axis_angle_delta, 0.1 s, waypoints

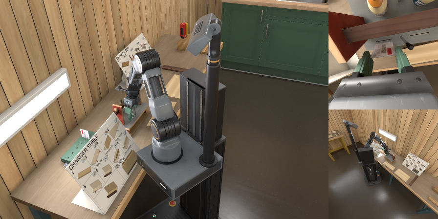R 9 -413 168, 10 -18 -98, -89 -46 0, 53. Base. Camera 709 927 1305, -45 -65 -61, -80 60 -5

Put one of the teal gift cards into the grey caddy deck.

position: 0.1 -0.6 -1.1; rotation: 0.86 -0.04 0.51 0.1; gripper: 5.1
base: 0.1 0.0 -0.1
